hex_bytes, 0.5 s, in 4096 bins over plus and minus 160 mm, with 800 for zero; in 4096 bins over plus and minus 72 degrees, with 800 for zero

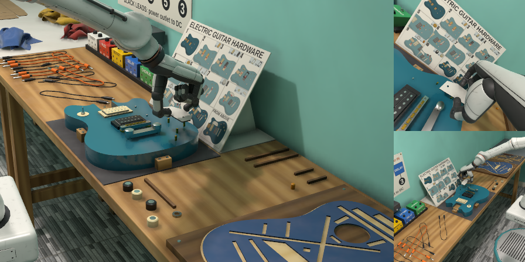R -35 620 1503, 5 100 2, 83 -5 56, 23, tips 24 36 155, 24 97 156, 9 64 89, -14 61 79, -31 59 72. Base. Camera 1520, 1 41 91, 100 -2 0

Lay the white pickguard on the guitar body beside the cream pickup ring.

E7D7638BB7FD7FE836F1A800800800800800800800800800800800800800800800800800800
